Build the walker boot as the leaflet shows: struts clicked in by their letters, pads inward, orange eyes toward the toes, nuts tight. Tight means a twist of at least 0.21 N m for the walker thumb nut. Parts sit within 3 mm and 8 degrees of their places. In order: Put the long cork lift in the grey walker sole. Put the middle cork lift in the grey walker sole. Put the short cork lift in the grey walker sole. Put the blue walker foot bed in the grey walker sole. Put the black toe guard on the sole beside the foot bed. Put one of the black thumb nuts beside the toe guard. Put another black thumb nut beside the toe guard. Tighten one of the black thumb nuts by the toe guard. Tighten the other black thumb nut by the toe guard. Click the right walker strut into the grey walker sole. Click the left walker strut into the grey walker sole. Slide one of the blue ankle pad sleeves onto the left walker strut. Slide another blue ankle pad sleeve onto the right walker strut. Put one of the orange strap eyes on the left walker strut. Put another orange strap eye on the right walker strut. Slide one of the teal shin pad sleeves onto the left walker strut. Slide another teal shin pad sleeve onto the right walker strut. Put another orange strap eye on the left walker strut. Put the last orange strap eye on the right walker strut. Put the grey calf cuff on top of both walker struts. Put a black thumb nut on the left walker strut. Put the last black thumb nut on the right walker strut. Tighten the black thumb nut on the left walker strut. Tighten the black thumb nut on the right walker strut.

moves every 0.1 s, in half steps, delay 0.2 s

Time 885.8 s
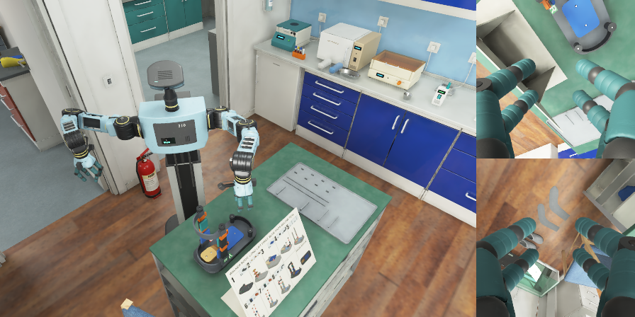C542 R332754496500600500600500497037t519473632i519527631m481527631r481473631e294718557 L509732448500600500474500597038t519527631i519473631m481473631r481527631e511701524

B502500584
B502501583
B502501580
B502500576
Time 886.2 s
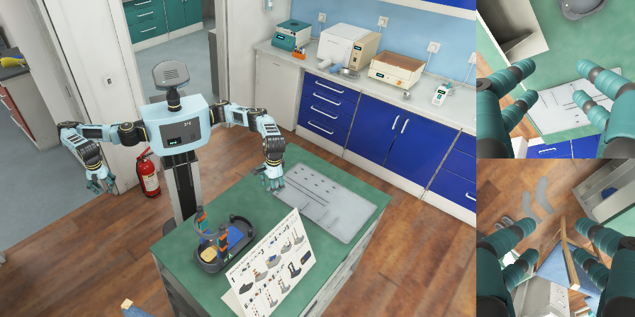C542 R354754478500600500598500521037t519473632i519527631m481527631r481473631e304718528 L537732473500600500452500588038t519527631i519473631m481473631r481527631e522701547

B502500571
B502500563
B501500553
B501500543
